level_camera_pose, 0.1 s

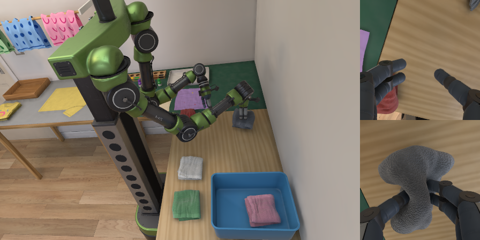R 202 941 1024, 0 100 -1, -17 -1 -99, 18, tips 0 -18 146, 12 17 147, -12 17 147. L 12 952 1144, 2 100 -7, 24 -7 -97, 42, tips 0 30 145, 12 -29 147, -12 -29 147. Base. Camera 1062, -11 66 74, 99 17 0
R551735506500600499483499401018t500500500i500500500m500500500 L503738536502600493524493403042t500500500i500500500m500500500 B500500500

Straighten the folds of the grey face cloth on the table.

R551735506500600499483499401016t500501500i500498499m500499499 Lt500501500i500499500
